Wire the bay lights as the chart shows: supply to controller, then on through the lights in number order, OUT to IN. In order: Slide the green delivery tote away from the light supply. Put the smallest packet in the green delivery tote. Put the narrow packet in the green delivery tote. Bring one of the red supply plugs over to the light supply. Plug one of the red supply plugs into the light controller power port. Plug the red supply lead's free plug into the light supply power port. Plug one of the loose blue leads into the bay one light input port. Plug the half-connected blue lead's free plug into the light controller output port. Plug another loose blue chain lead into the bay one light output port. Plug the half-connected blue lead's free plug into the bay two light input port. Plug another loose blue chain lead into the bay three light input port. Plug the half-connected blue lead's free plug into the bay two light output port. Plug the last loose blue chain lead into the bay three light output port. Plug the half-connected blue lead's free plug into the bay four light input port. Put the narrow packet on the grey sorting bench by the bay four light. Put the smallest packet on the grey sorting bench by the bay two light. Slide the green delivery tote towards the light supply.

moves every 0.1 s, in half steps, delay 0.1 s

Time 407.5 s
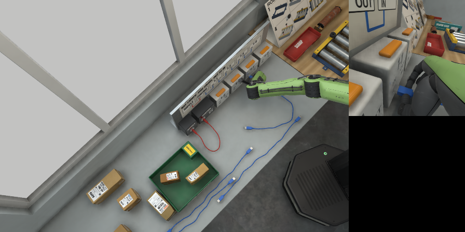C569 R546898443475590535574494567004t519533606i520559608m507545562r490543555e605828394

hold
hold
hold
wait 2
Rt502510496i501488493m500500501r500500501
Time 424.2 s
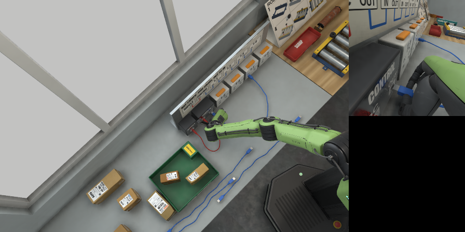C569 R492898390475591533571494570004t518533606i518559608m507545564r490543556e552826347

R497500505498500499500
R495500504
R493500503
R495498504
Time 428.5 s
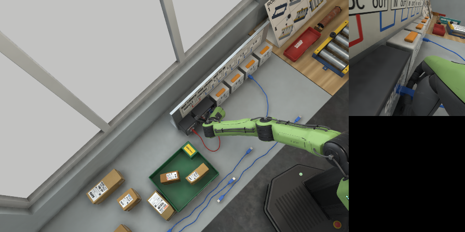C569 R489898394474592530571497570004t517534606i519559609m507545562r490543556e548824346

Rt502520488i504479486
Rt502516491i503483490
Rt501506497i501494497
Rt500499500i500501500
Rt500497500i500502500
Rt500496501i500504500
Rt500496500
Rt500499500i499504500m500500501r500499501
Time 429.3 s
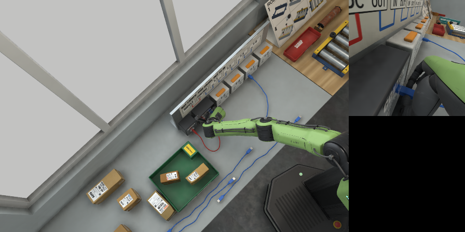C569 R489898393474592530571497570009t517530607i519562609m507545562r490543555e548824346

Ri499502499m500499505r500499505
Rm500498507r500498507
Rm500498508r500498507
R500496500i500499500m500500506r500499505
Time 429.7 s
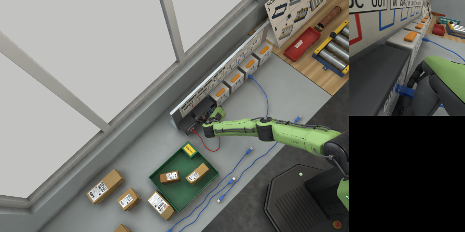C569 R489898393474592530571497570009t517529607i518564608m507543568r490541561e548824346

R502478497504502498500m500501504r500499503
R504458493507504492500r500500502
R512440484509506489500
R520432475512506488500
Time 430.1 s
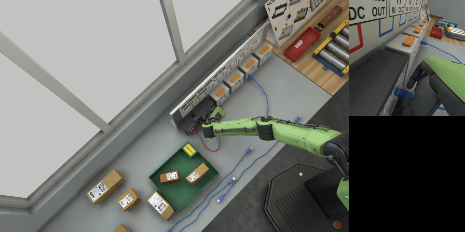C569 R490892393478592534572492569009t517530607i518564608m507544573r490540565e550824348

R524428472515506490500
R526428476516502496500
R524436487519494504500
R522448494521484512500
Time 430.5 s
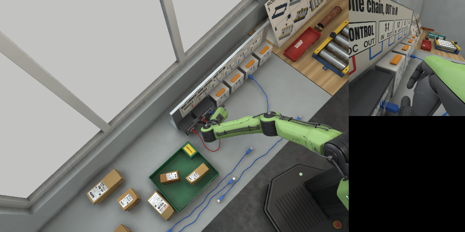C569 R494878388483588544573482566009t517530607i518564608m507544574r490540566e556824355

R519458495518478517500
R517468491515476518500
R515478486510478515500
R514484485506482510500
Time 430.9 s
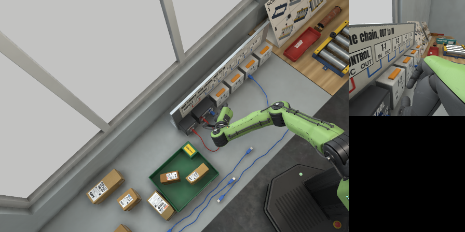C569 R497869387466580550564481574009t517530607i518564608m507544574r490540566e566821365

R512488484504484509500
R511488486502486508500
R508494491501490505500
hold
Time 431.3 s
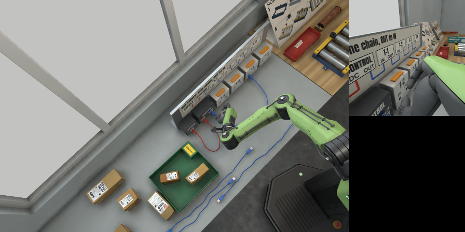C569 R499867383455576547557483581009t517530607i518564608m507544574r490540566e570818370

hold
hold
R501500498t500500501i499502502
Rt501494508i498510511
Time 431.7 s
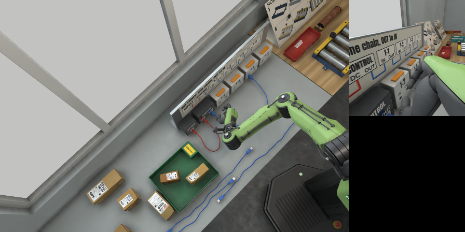C569 R499867383455576547556483581009t517530607i518564608m507544574r490540566e571818370

Rt501481516i497525516
Rt500469516i498533512
Rt498469508i500526504
Rt498479500i501513499
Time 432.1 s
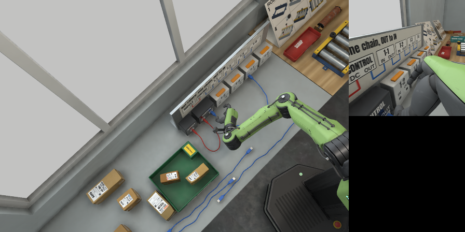C569 R500867383455576547556483581051t518504625i514596625m507544574r490540566e571818370

Rt498489498i501506499
hold
hold
hold
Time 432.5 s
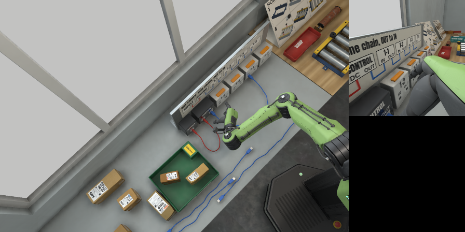C569 R500867383455576547556483581071t515488623i515605624m507544574r490540566e571818370

R513506498502496492500t500508501i500487501
R530514497502490485500t500515502i500482502
R548524494503484476500t500515501i500485501
R558528493503482472500t500511500i500487500
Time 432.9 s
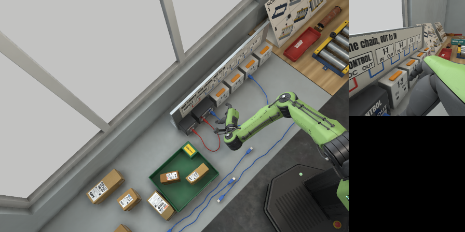C569 R503869382458578546551479583053t516499625i515590625m507544574r490540566e574818371

R563530491502480469500t499509500i499489500
R564530490501480468500t499511500i499488500
R566528491501480468500t500511500i500488500
R568526492501480468500t500509500i500494500
